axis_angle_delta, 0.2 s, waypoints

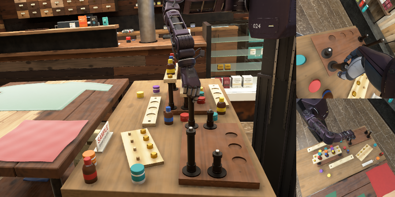R 463 -54 153, -10 -31 -95, 28 90 -32, 21, tips 13 16 105, 13 62 105, 6 37 62, -9 34 56, -18 33 50. Base. Camera 1058 610 477, -48 -81 -34, -84 54 -7

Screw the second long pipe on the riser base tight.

position: 0.0 -0.1 -0.1; rotation: 0.00 0.00 1.00 28.5; gripper: 2.1; thumb: 0.0 -0.1 0.0; index: 0.0 0.0 0.0; middle: 0.0 0.0 0.0; ring: 0.0 0.0 0.0; little: 0.1 0.0 -0.1
base: 0.0 0.0 0.0
